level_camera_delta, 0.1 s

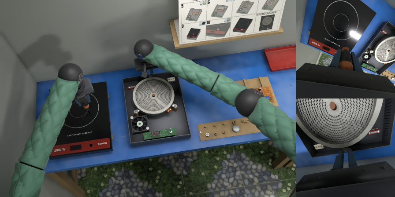R -57 1335 832, 7 100 2, -99 7 -15, 14. L -323 1169 601, 0 100 0, 92 0 40, 29. Base. Camera 1415, -4 89 46, 100 5 0

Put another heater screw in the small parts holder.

R502503500499500506500 L500500500500500500471 B500500500
